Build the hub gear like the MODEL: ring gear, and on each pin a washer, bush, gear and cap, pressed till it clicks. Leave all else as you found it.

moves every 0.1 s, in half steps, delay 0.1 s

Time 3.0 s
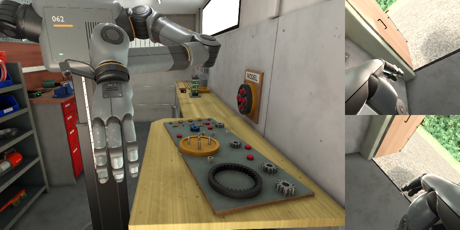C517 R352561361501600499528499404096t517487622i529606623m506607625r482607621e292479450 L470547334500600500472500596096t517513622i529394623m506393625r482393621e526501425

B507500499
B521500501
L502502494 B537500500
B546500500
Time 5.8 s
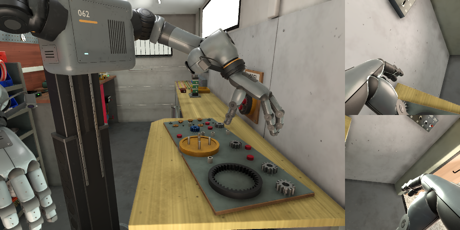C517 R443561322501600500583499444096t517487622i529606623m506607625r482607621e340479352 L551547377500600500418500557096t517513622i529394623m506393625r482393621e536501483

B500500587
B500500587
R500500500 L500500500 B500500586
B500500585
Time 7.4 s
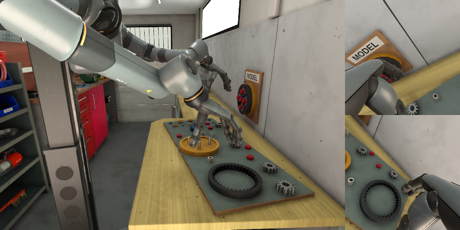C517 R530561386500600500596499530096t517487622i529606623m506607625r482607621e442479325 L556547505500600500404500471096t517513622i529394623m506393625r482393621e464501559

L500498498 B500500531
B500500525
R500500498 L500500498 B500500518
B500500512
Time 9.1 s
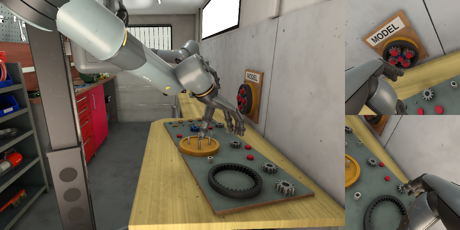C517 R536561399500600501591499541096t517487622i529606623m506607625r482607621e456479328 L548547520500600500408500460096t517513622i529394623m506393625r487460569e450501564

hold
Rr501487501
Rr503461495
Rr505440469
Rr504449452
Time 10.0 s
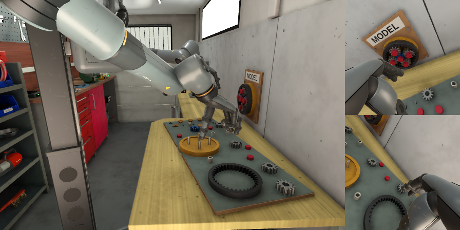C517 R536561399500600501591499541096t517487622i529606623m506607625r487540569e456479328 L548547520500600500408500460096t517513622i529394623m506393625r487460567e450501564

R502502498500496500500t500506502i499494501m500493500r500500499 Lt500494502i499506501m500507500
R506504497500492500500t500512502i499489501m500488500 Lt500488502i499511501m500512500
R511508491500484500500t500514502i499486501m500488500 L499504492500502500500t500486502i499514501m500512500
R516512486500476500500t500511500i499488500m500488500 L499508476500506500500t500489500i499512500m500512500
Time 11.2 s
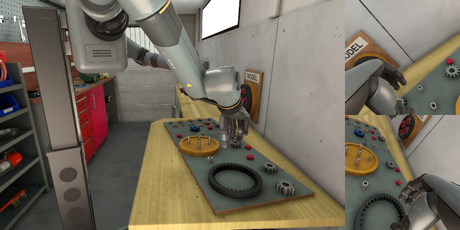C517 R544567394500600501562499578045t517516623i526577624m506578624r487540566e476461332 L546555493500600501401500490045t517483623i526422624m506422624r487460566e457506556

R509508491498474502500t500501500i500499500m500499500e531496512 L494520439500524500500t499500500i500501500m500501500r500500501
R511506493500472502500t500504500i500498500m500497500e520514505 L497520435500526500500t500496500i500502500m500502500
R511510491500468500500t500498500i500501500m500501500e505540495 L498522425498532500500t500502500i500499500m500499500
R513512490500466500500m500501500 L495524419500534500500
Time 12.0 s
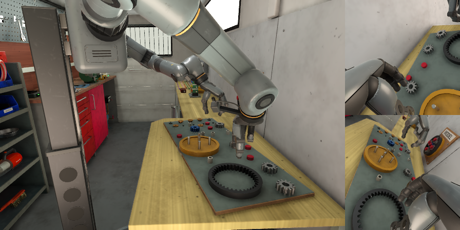C517 R550571389500600500521500598042t517517623i526576625m506576625r487540567e482474333 L544565461499600500406499534042t517482623i526424625m506424624r487460567e467510543

R517512492500464500500 L495526419500534500500
R515512490500464500500 L493526414498536500500
R516512488500464500500 L494526408498536500500
R516512488500464502500 L494528406500534500500
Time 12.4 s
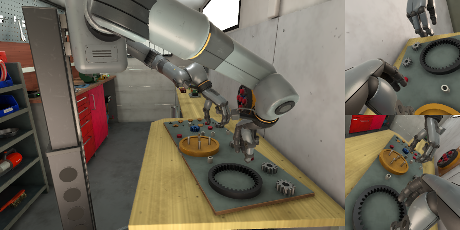C517 R554574387500600500493500600042t517517623i526576625m506576625r487540567e485485335 L543570443500600500418500558042t517482623i526424625m506424624r487460567e474509533

R518512488500466502500 L495528402500534500500
R518512486500466500500 L493528404498532500500
R518514484500464500500 L494526412498526498500e519492422
R518514486498466500500 L493526430500520498500e517482432
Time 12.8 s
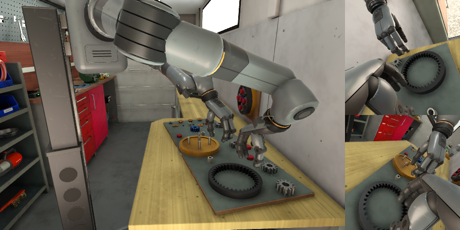C517 R557576385500600501467499594042t517517623i526576625m506576625r487540567e491494339 L541577423499600500436499577042t517482623i526424625m506424624r487460567e480509516

R517516490498468500500 L497526459500512500500e512482453
R513518492500474500500 L500524484e503494474
R508522497500484500500 L500514498e499502492
R504522499 Le498502502
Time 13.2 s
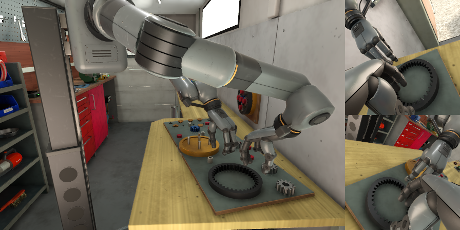C517 R561580382500600500446499584042t517517623i526576625m506576625r487540567e498500346 L541583412500600501444499583042t517482623i526424625m506424624r487460567e483506505

R502512500498498500500 L498500502
R498502498
R498500498
hold
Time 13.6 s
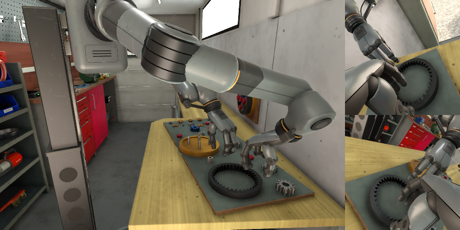C517 R562583382500600500443500582042t517517623i526576625m506576625r487540567e500502348 L541583412500600500443500582042t517482623i526424625m506424624r487460567e483506505

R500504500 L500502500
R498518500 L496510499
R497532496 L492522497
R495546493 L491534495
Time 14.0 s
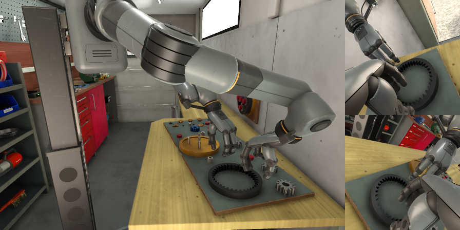C517 R562585381500600500443500582042t517517623i526576625m506576625r487540567e500503348 L540584412500600500443500582042t517482623i526424625m506424624r487460567e482507505

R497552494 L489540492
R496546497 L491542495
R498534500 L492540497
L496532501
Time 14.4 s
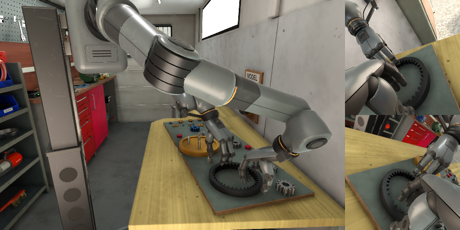C517 R561595380500600500443500582042t517517623i526576625m506576625r487540567e500508352 L538592411500600500443500583042t517482623i526424625m506424624r487460567e480511501

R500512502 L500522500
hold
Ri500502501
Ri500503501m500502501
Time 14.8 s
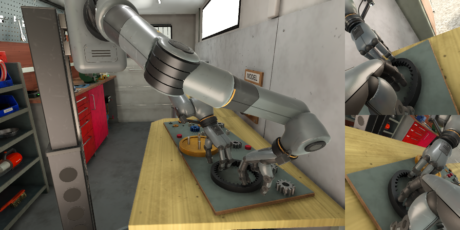C517 R561596380499600500443499582041t517517623i526574624m506575624r487540567e501509353 L538597411500600500443500582042t517482623i526424625m506424624r487460567e478513499

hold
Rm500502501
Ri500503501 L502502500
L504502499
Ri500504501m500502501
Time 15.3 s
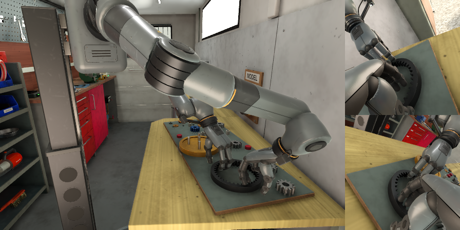C517 R561595380499600501443499582041t517517623i526575624m506575624r487540567e501509353 L538597411500600500443500582042t517482623i526424625m506424624r487460567e478513499

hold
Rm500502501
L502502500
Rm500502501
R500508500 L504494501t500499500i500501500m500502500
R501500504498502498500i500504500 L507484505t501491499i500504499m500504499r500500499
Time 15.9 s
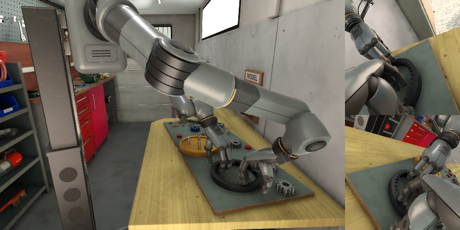C517 R561595381499600501443499582042t517517623i526575625m506576625r487540567e501509353 L538597411500600500443500582042t517482623i526424625m506424624r487460567e478513499

R506500517498506498500m500502501 L515484520500506500500t500497500i500502500m500502500r500501500
R512502532498512500500 L527496542500512500500t500495500i500502500m500502500r500500499e520470519
R512506532500512500500i500499500m500501500 L527506542500514500500t501486497i499507499m500507498r500500498e513476510
R509510521500510498500i500497500m500499499 L518514531500508500500t500499500i500501500m500501500r500499500
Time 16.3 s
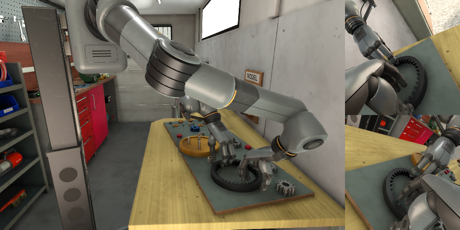C517 R563596385499600500448500585045t517517623i526579625m506578625r487540567e501509353 L542595417500600500448500586033t517476623i526427624m506427624r487460566e481510502

R503510510m500498499 L506512513498504500500t500491498i500505499m500505499r500500499
L502506502t499508502i500498501m500498502r500500501
R498500500500500500500 L500502500i500498501
Lm500497501r500500501
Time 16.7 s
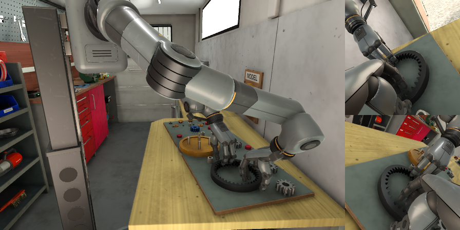C517 R563597387500600500451500587043t517517623i526576625m506576625r487540567e501510354 L544597419500600499451501587026t517472623i526430624m506430624r487460566e481509502

Lr500500501
hold
Lt500501500
R500498500 L496500501
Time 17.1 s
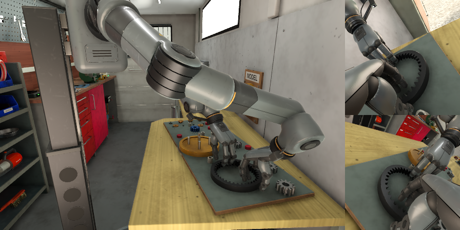C517 R563597387500600500451500587043t517517623i526576625m506576624r487540567e501510354 L544597419500600499451501587033t517477624i526428625m506428625r487460567e481509502

hold
hold
R500500502
L500500502
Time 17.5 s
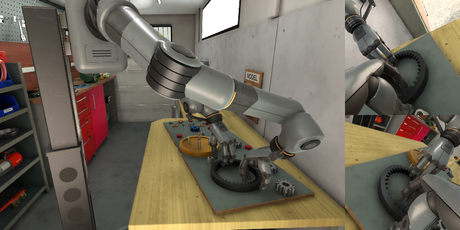C517 R563597387500600500451500587043t517517623i526576625m506576624r487540567e501510354 L543597420500600499451501587033t517478624i526428625m506428625r487460567e481509503

R500502502
R500504502 L498504500
R500508502 L496508499
R498510502 L496510501
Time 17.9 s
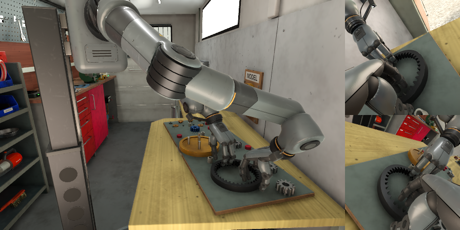C517 R563598387500600500451500587043t517517623i526576625m506576624r487540567e501511354 L543598420500600499451501587033t517478624i526428625m506428625r487460567e481509503

R498510502 L498510502
R500512500 L500510500
R500512500 L500510500
R500510500 L500510500502500500500
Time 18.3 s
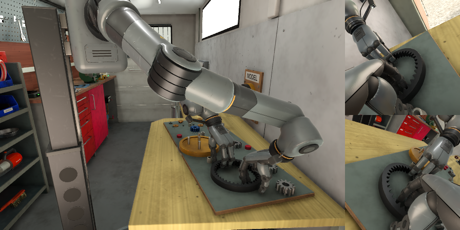C517 R563600387500600500451500587043t517517623i526576625m506576624r487540567e502512356 L543600420500600499451501587033t517478624i526428625m506428625r487460567e480510502

R500510500 L500512500
R500514500 L500512500
R500500500 L502500500
Rt500501500 L502500500t501500500
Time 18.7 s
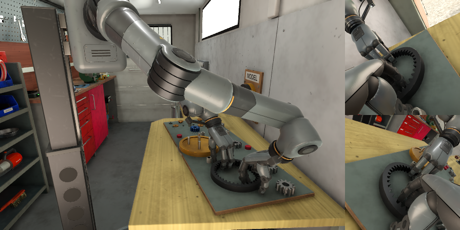C517 R563600388500600500451500587043t517516623i526576625m506576624r487540567e502512357 L542601420500600500451500587033t516478624i526428625m506428625r487460567e480511500

hold
hold
hold
hold
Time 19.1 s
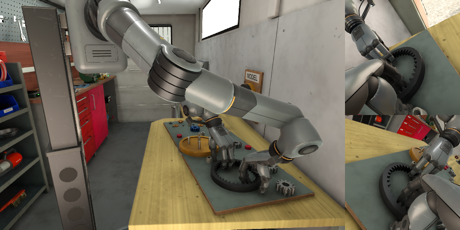C517 R563600387500600500451500587042t517517623i526576625m506576624r487540567e502512356 L543601420500600500451500587034t517478624i526428625m506428625r487460567e480511500

hold
L500504500
L500508498e491512493
R500500500 L500500500e500500500
Li500499500
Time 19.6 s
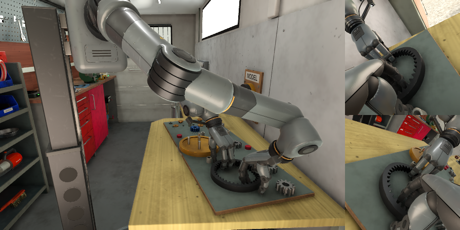C517 R563600388500600500451500587042t517517623i526576625m506576624r487540567e502512356 L543601419500600500451500587034t516479624i526429625m506428625r487460567e479512500

hold
hold
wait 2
R500498500t500502500i500497500m500498500 L500498498t500496500i500503500m500503500
Rt500504500i500495500m500495500 L503498496t500494500i500505500m500505500
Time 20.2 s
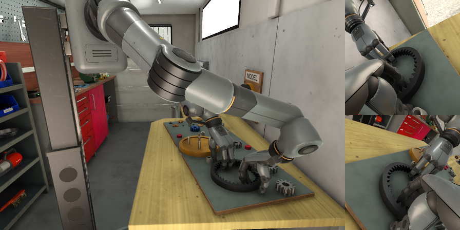C517 R563600387500600500451500587042t517517623i526576625m506576624r487540567e502512356 L543601420500600500451500587034t517478624i526428625m506428625r487460567e480511500

Rt500504500i500495500 L503498496i500505500m500505500
Rt500504500i499495500m500495500 Lt500495500i500505500m500505500
Rt500504500i499495500m500495500 Lt500496500i500505500m500505500
Ri499494500m500495500 Lt500496500i500505500m500505500
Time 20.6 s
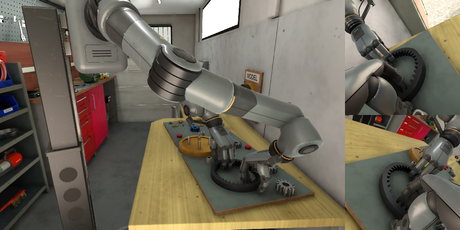C517 R563600387500600500451500587033t517521623i526571625m506571624r487540567e502512356 L543601419500600500451500587023t517472624i525434625m506434625r487460567e480511500

Rt500504500i499494500m500495500 Lt500495500i500501500m500505500
Rt500504500i499494500m500495500 Lt500495500m500500499
Rt500504500i499494500m500495500 Lt501494498i500505498m500503498
Rt500504500i500499499m500499500 Lt502483494i499511497m500509496r500500497
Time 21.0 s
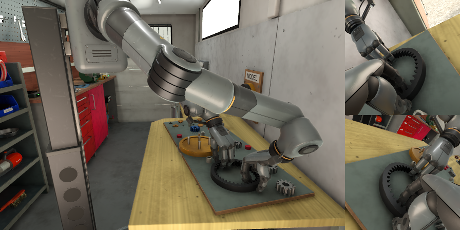C517 R563600387500600500451500587022t517526623i525564625m506565625r487540567e501512356 L543601419500600500451500587017t517469624i525436625m506437625r487460567e480511500

Rt500504500m500501500 Lt503474489i499517495m500515494
Rt499504500 Lt503472488i499518494m500516493r500500497
Rt499504500 Lt504472488r500500497
R500498500t500504500i500501500 Lt504471488r500500497
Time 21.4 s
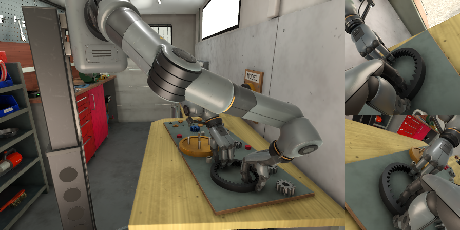C517 R563600387500600500451500587018t517530624i525564624m506565625r487540567e501512356 L543601419500600500451500587013t516467623i525437625m506439624r487460564e480511500

Rt501505499i500498500m500497499 Lr500500497
Rt502516495i499491498m500491497r500500497 Lr500500497
R500498502t503526489i499485495m500486494 L502496502
R500486502t503528487i499484494m500485493r500500497 L502484502m500514494r500499497
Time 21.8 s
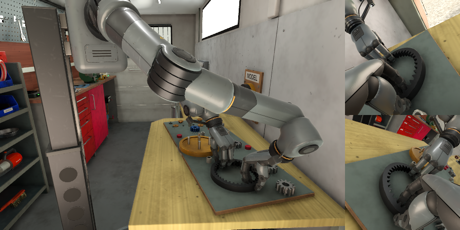C517 R563600387500600500451500587015t517533624i525564625m506564625r487540566e501512356 L543601419500600500451500587013t516467623i525437625m506439624r487460560e480511500

R500470500t504529487i499484494m500484493r500500497 L502470500
R500448500r500500497 L498448498
R496430503t504528488r500500497 L494432503t505471487r500499499
R489422519r500500497 L488424516
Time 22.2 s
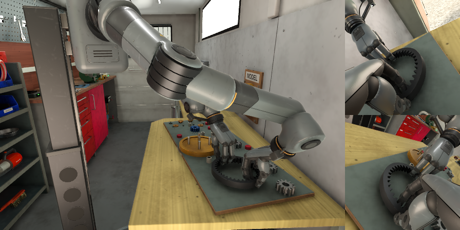C517 R564595387500600500451500587013t517534623i525563624m506563624r487540562e500510353 L544596419500600500451500587013t516467623i525437625m506439625r487459557e481509503

R483430536500498500500 L481430534500498500500
R476452559500496500500r500501497 L470452557500496500500
R471476579500494500500 L462476572500494500500
R466492586500492500500 L459492581498492500500e474500589
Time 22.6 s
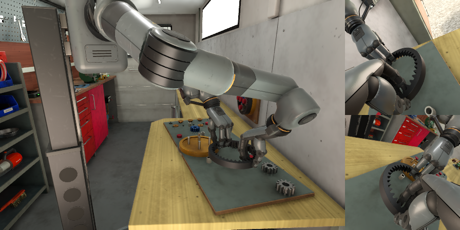C517 R561582394500600500449500586013t517534623i525563624m506563624r487541559e498504348 L540583426500600500450500586012t516467623i525437625m506439625r487458557e482504518

R466494588500492500500r500501499e509510511 L457496581500492500500
R466494586500492500500e510512515 L455496579500492502500
R466494586502492500500e511516520 L455498577500492502500
R464496586502492500500e513520522 L457498579500492500500
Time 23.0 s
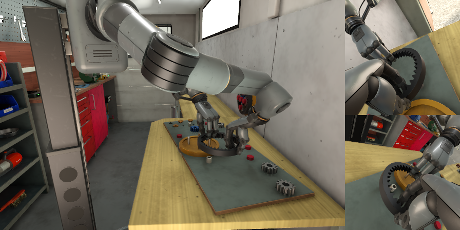C517 R554581413500600500444500583013t517533623i525563624m506563624r487542557e499507350 L531582443500600500445500583012t516467623i525437625m506439625r487458557e475504537

R466496586500492500500e515522526 L457498579500492500500t506471487i499517493r500499500
R466494588500492498500e514522528 L457496579500492500500
R466494586502492498500e516522532 L457496577502492500500
R465496578502494500500e514522532 L460496573502494500500
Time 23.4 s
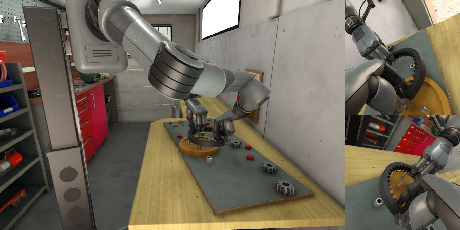C517 R547582431500600500439500579013t517533623i525563624m506563624r487542557e502511356 L523582460501600499439501580013t516467623i525438625m506439625r486457557e463504552

R469496568500496500500e512520530 L465498564500496500500
R480502546e509516523 L476504543
R489510525e504510515 L487510522
R495508507 L495508505
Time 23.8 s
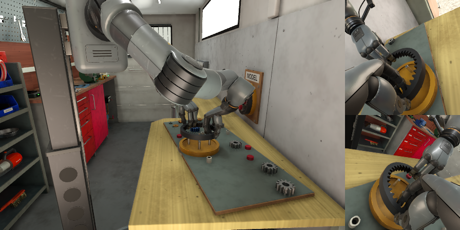C517 R541582446500600500436500577013t517533623i525563624m506563624r487542557e505516362 L515583474501600500437501577013t516467623i525438625m506439625r486457557e453501562

hold
hold
L498494500
L498494502500498500500
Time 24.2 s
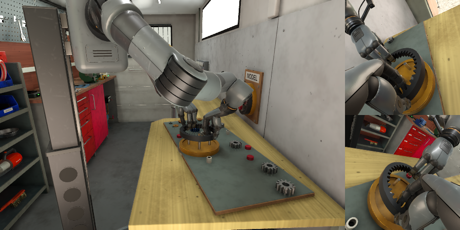C517 R541584447500600500437500577013t517533623i525563624m506563625r487542557e505516363 L515584475500600500437500578012t516467623i525438625m506439625r486457557e452502562

hold
hold
R496494497
hold
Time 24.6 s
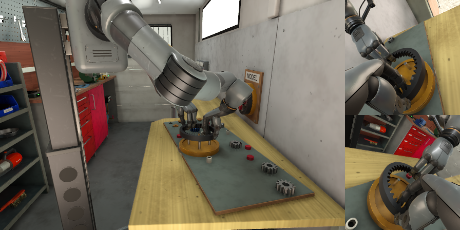C517 R540584447500600500437500577013t517533623i525563624m506563625r487542557e505516363 L515584475500600500436500577013t516467623i525438625m506439625r486457557e452502562

hold
hold
R501506496 L503506494
R503518492500498500500 L505518491
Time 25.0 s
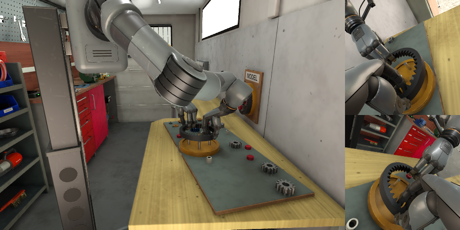C517 R540583447500600500437500577013t517533623i525563624m506563624r487542557e505516363 L515584475500600500437500577013t516467623i525438624m506439625r486457557e452502562

R503528494 L503528492
R500532498 L501532496
R498528500 L498528498
R496520499 L498522500
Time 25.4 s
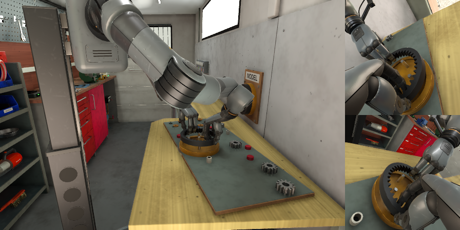C517 R541590446500600500436500577013t517533623i525563624m506562624r487542557e504518364 L516590473500600500436500577013t516467623i525438624m506439625r486457557e453506559

R496510499 L498510500
hold
hold
hold
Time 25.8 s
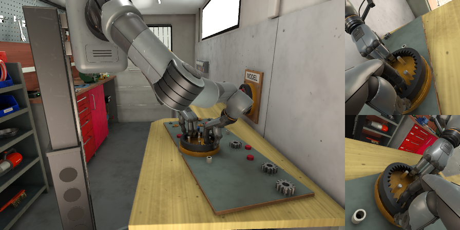C517 R541593446500600500436500577013t517533623i525563624m506562624r487542557e504519365 L516594473500600500436500577013t516467623i525438624m506439625r486457557e452508558

R498496502 L498496502
R497498504 L497500504
R497502504 L497502504
R498504502 L500504500
R498504500 L500504500
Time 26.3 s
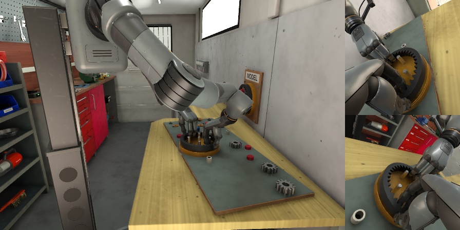C517 R541594446500600500436500577013t517533623i525563624m506562624r487542557e504520366 L516595474500600500436500577013t516467623i525438624m506439625r486457557e452509558

R498504500 L498504500
R498494500 L498494500
R498494500 Lt507471487i499516494
hold
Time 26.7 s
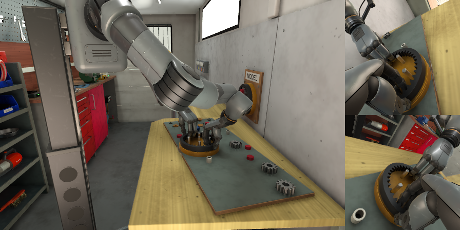C517 R541595446500600500436500577013t517533623i525563624m506562624r487542557e504520366 L516595474500600500437500577013t516467623i525438624m506439624r486457557e452509558

L500496500
hold
hold
R498500500t502518493i499491497m500491496 L498500500t504482494i499510497m500508496
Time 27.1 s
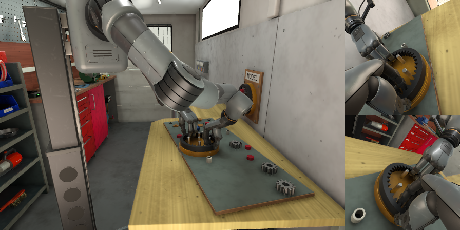C517 R541595446500600500436500577013t517533623i525563624m506562624r487542557e504520366 L516595474500600500437500577013t517467623i525438624m506439624r486457557e452509558

R498502500t500503499i500498499m500498499 L498502500t501497499i500502499m500502499
Rt500499500i500501500m500501500 L498502500t500501500i500499500m500499500
R498502500t500499500i500502500m500502500 Lt500501500i500499500m500499500
Rt500499500i500502500m500502500 Lt500501500i500498500m500498500
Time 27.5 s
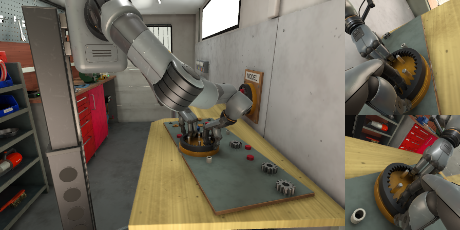C517 R541595446500600500436500577017t516531623i525564624m506564625r487542557e504520366 L516596474501600500437501577016t517470623i525437625m506438625r486457557e452509558

R498498500t500498500i500503500m500503500 L500498502t500502500i500497500m500497500
R500484500t500494500i500505500m500505500r500499503 L500484502t501506500i501494500m500493500r500501503
R500468500t501493500i500504500m500503500r500499505 L500468500i500496500r500502506
R500452498t500496500i500501500r500498506 L500454500t500503500i500498500r500503507
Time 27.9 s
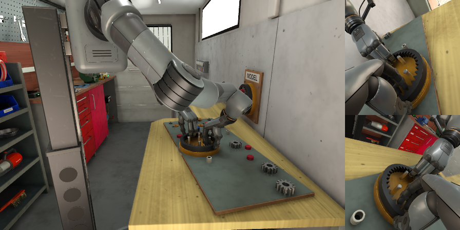C517 R541593446500600500436500577025t516527623i525568624m506568625r487541558e504520366 L516593474500600500436500577025t517474623i525432625m506433625r487458558e452508558

R503444494t500499500r500499506 L496444503m500499500r500502506
R519452478r500500505 L481450520
R531466464r500500503 L469466538r500500502
R531480464 L468482540
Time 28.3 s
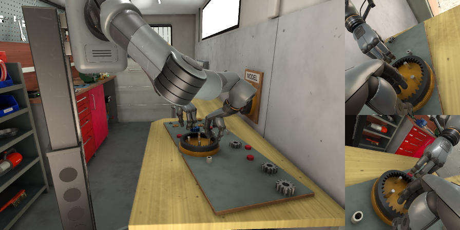C517 R543582443500600500436500577027t517524623i525568624m506568625r487540565e505516362 L513583477501600500436501577028t517475623i526431625m506431625r487460565e451502563

R524490473r500500501 L476492529r500500501
R512498485 L488498515
hold
R500500498 L500500498
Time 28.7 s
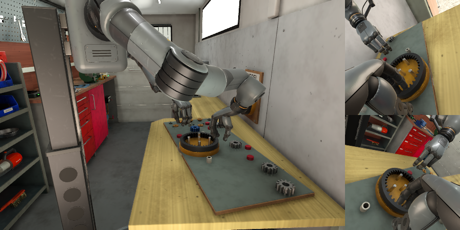C517 R547581438500600500436500577027t517525623i525568624m506568625r487540567e505513360 L509581482500600500436501577028t517475623i526431625m506431625r487460566e445498567

hold
hold
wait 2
L500498498
hold
